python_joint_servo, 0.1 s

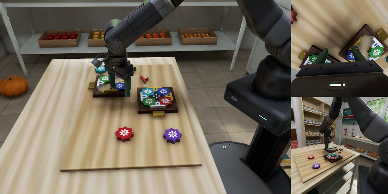R joints 27 54 73 0 52 -42, 554 -327 70, 0 0 -100, 27 -96 0, 78. Torso joints 466. Base. Camera 839 334 566, -42 -68 -60, -86 51 1
arm.servo_j([0.466, 0.949, 1.280, -0.008, 0.901, -0.734])
arm.gripper.move(0.078)
torso.move(0.466)
base.move(0.000, 0.000, 0.000)

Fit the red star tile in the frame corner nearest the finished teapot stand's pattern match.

arm.servo_j([0.367, 0.935, 1.310, -0.008, 0.885, -0.609])
